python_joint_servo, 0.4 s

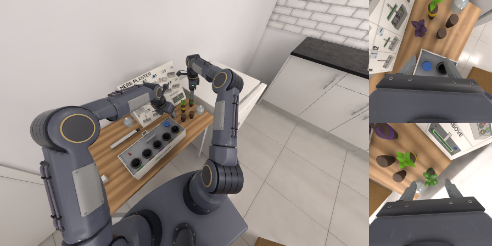R joints 26 51 20 48 -35 79 -68, 604 -427 133, 0 0 -100, 86 -50 0, 74. L joints -36 57 9 70 -18 50 -7, 492 -195 157, 11 -30 -95, -84 -53 7, 74. Torso joints 505. Base. Camera 37 -39 709, 51 -30 -81, -50 -86 0
right.servo_j([0.451, 0.895, 0.343, 0.833, -0.618, 1.386, -1.187])
right.gripper.move(0.074)
left.servo_j([-0.621, 1.003, 0.161, 1.225, -0.311, 0.879, -0.118])
left.gripper.move(0.074)
torso.move(0.505)
base.move(0.000, 0.000, 0.000)

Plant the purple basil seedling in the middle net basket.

left.servo_j([-0.508, 1.133, 0.314, 0.999, -0.306, 0.878, -0.474])
